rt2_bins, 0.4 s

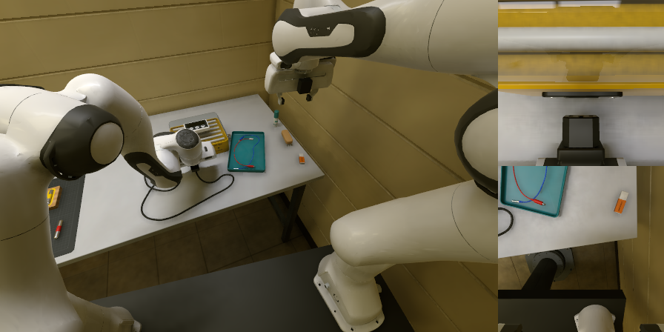R 485 -297 1155, 0 0 -100, 0 -100 0, 80. L 608 78 822, 48 7 -87, 15 -99 0, 27. Camera -87 -17 1514, 66 -15 -74, -22 -98 0

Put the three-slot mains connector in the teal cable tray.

0 128 128 128 128 128 128 0 126 127 128 128 128 128 255
